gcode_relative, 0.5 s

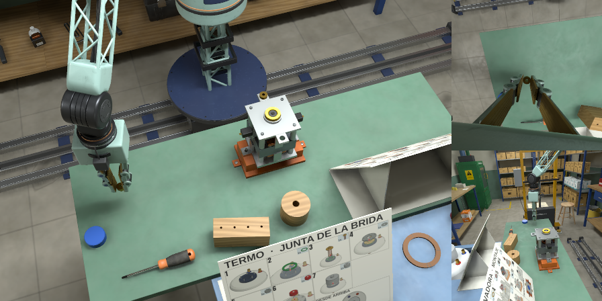R 819 -499 102, 1 -1 -100, 26 97 -1, 22. Base. Camera 1534 -377 1286, -52 14 -85, 30 95 -3

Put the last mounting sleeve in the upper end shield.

G91 G1 X14.0 Y105.8 Z50.8 A0.0 B0.0 C0.0 S17.1
